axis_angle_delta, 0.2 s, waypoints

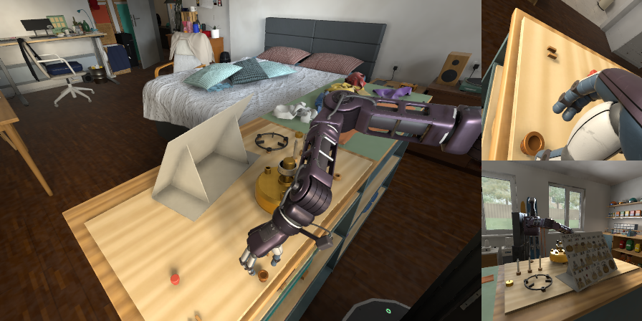R 566 -182 73, 0 0 -100, 100 1 0, 40, tips 13 13 105, 20 66 106, 6 66 105, -8 34 55, -18 32 50. Base. Camera 692 93 573, -22 -79 -58, -96 28 -1

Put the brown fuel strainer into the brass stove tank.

position: -0.2 -0.1 -1.4; rotation: -0.12 -0.97 0.19 0.2; gripper: 4.0; thumb: 0.0 0.0 0.0; index: 0.1 0.0 0.0; middle: 0.0 0.0 0.0; ring: 0.0 0.0 -0.1; little: 0.0 0.0 -0.1
base: 0.1 0.0 0.0
